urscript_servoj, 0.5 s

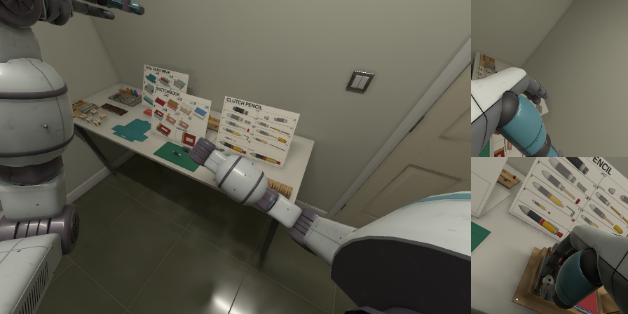R joints 31 18 -33 101 -10 -108 78, 653 -179 80, -1 -1 -100, 58 -81 1, 12, tips 21 41 153, 34 75 154, 8 73 154. L joints 63 13 -18 118 26 -89 98, 717 20 691, 47 -83 -30, -86 -51 4, 119, tips 21 14 152, 30 -130 154, 6 -130 154. Torso joints 568. Base. Head -22 46. Camera 103 -28 749, 64 -26 -72, -38 -93 0
servoj([0.5495, 0.3129, -0.5778, 1.7652, -0.1730, -1.8881, 1.3609]) # right
rq_move(229) # right
set_thumb([0.021, 0.041, 0.153]) # right
set_index([0.034, 0.075, 0.154]) # right
set_middle([0.008, 0.073, 0.154]) # right
servoj([1.0943, 0.2349, -0.3164, 2.0636, 0.4536, -1.5540, 1.7177]) # left
rq_move(0) # left
set_thumb([0.021, 0.014, 0.152]) # left
set_index([0.030, -0.130, 0.154]) # left
set_middle([0.006, -0.130, 0.154]) # left
set_torso([0.568])
set_base([0.000, 0.000, 0.0000])
set_head([-0.3865, 0.8032])

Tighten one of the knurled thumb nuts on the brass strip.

servoj([0.5376, 0.6154, -0.6293, 1.8837, 0.3499, -1.3178, 0.6843]) # right
rq_move(213) # right
set_thumb([0.021, 0.038, 0.153]) # right
set_index([0.034, 0.079, 0.154]) # right
set_middle([0.008, 0.076, 0.154]) # right
set_base([0.000, 0.000, 0.0003])
set_head([-0.3875, 0.8033])
